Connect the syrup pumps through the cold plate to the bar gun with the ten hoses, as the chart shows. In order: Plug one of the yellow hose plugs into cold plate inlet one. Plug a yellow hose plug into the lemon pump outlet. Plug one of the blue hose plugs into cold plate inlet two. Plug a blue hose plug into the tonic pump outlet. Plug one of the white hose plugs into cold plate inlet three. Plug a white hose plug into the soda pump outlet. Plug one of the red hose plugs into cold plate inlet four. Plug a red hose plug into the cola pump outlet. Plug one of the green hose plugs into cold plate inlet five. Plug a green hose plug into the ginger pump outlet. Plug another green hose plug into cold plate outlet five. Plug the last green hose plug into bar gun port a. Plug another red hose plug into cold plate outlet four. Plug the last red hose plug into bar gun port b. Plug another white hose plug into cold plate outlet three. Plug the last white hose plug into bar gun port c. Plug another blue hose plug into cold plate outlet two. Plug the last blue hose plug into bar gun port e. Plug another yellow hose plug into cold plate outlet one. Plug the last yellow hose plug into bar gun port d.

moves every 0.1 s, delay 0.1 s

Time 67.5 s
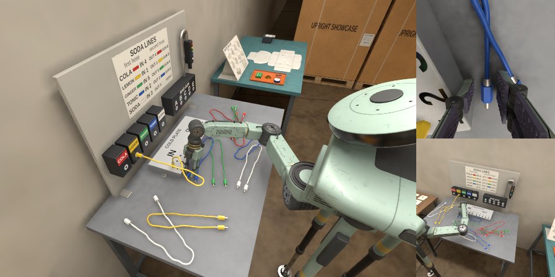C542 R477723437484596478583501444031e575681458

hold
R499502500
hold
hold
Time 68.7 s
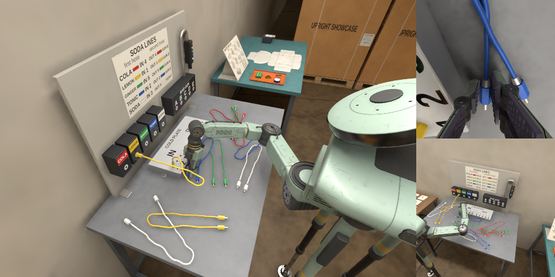C542 R478723437485596478583500444016e575681458

R499496500
R499489500
R500477500501498502500
R500469501503495505500
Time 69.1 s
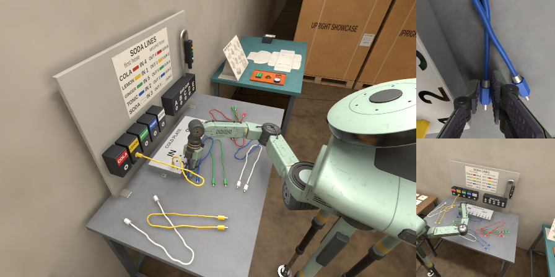C542 R477722437485596478583500444016e575680458

R500470502506489511500
R499476502510484516500e520497501
R499479503513481518500e525500501
R500479503514481518500e524502501
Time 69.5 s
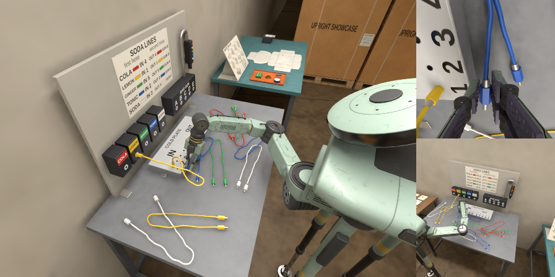C542 R477710438473595483589517458016e580677459

R500480503515482517500
R500479504517482517500
R499477504518483516500
R500479504519484515500e520503498
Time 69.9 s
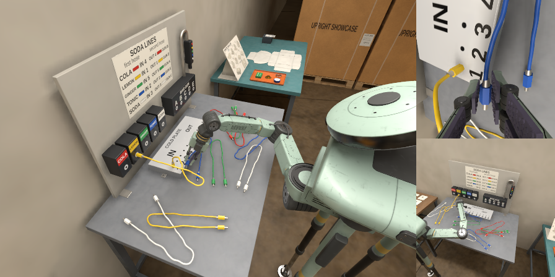C542 R477701439453588494588546490016e589679459

R500480504520484515500e522503497
R500480504521485514500
R501480505522486513500
R501479506523487512500
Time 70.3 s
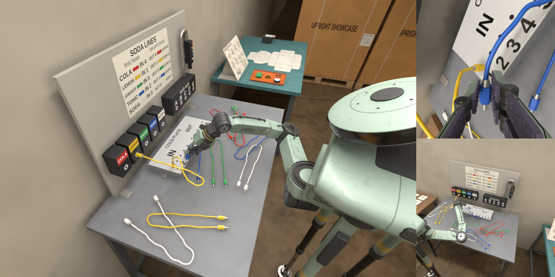C542 R477692441435576506575562525016e598680458

R501479506524488512500
R501480507525488512500
R502484511525490510500e521507495
R503490514526491510500e524511493
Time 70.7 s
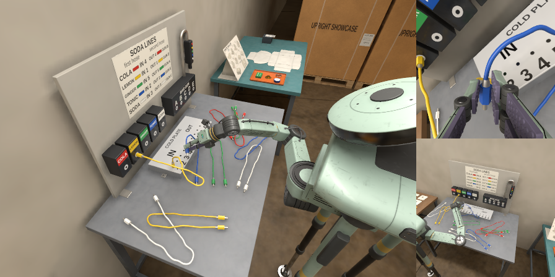C542 R478683444420557517554557562016e608683456

R503499515527492509500
R504506514526494509500
R502507508516496505500
R501503503506499502500
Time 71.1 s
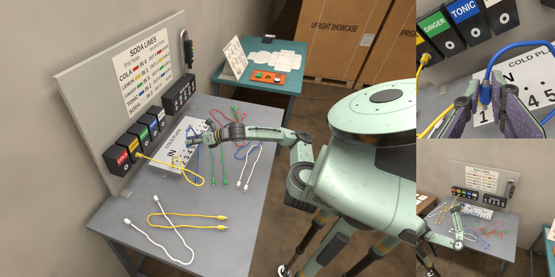C542 R479682450412540526542537583016e615689453

hold
hold
hold
hold
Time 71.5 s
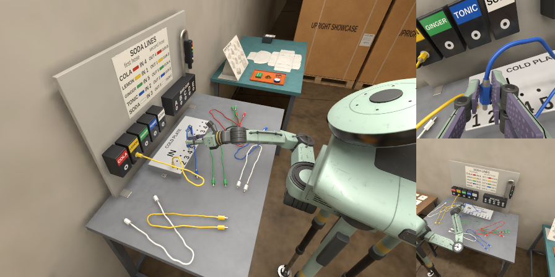C542 R479683450411537527540533585016e616691452

hold
Re507484501
Re512467501
Re512456499
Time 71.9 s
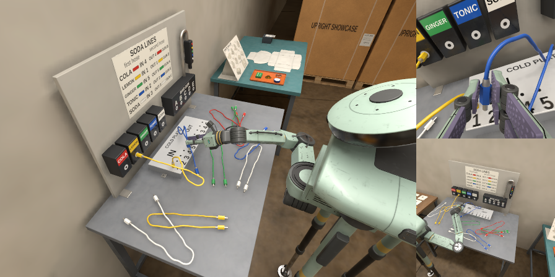C542 R479683450411537527541533585015e618685452

Re511454497
Re510455496
R500501500e505456494
Re504455493
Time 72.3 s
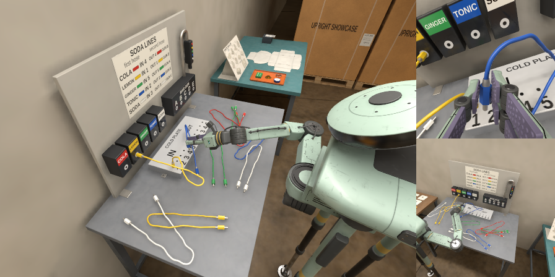C542 R479683450411537527540534585015e621671451

Re502461492
Re501462491
Re499463490
Re499475493
